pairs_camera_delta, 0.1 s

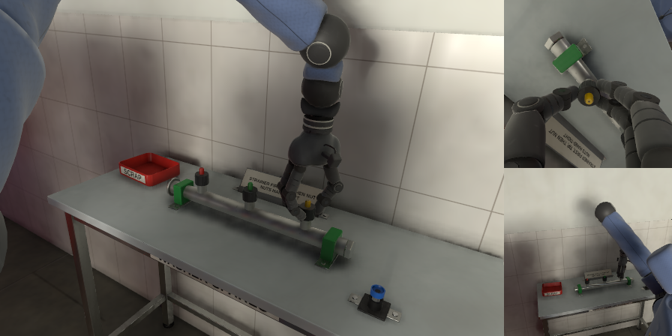R 124 87 795, -4 92 40, -96 8 -28, 25, tips 0 -25 176, 15 22 178, -15 23 178. Base. Camera 1293, 4 -92 -40

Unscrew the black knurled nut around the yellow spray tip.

position x=-1 y=-1 z=+2 rotation rx=+0.8 ry=-23.4 rz=-10.0 grip=-15 thumb thumb_x=+0 thumb_y=+12 thumb_z=-4 index index_x=+0 index_y=-10 index_z=-3 middle middle_x=+0 middle_y=-7 middle_z=-3 | base forward=+0 left=+0 turn_left=+0.0
